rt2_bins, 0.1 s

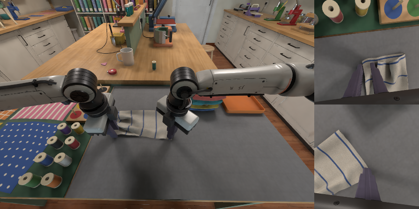R 390 -55 834, 3 3 -100, -71 -70 -5, 0. L 403 172 840, 14 1 -99, 99 0 14, 22. Base. Head 0 46. Camera 151 0 1256, 70 0 -72, 0 -100 0

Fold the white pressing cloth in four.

0 128 128 128 128 128 128 255 124 128 128 126 132 128 212 128 128 128 128 128
